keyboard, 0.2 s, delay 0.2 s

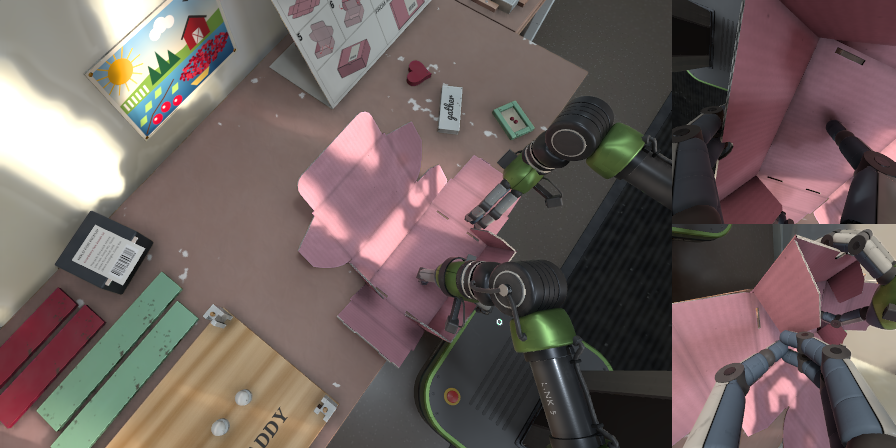R 240 769 264, -58 63 -51, -33 -76 -57, 0, tips 0 -4 145, 12 4 146, -12 4 146. L 191 803 132, 9 100 2, -92 7 40, 95, tips 0 56 145, 12 -56 147, -12 -56 147. Base. Camera 826, -3 95 32, 100 3 0

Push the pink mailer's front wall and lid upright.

R> d26 r11 w27 L> z6
